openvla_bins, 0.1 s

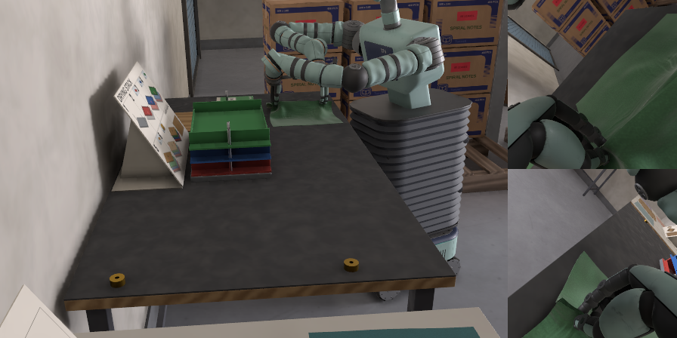R 259 -257 2056, 4 92 39, 6 38 -92, 0, tips 16 35 103, 19 48 105, 4 45 104. L 83 -249 2053, 3 92 40, 6 39 -92, 0, tips 12 -33 103, 18 -45 105, 2 -45 104. Base. Camera 1444, -3 -92 -39

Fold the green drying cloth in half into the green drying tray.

128 126 127 129 128 128 0 128 128 128 128 128 128 128 128 128 128 126 127 128 128 128 0 128 128 128 128 128 128 128 128 128 128 128 128
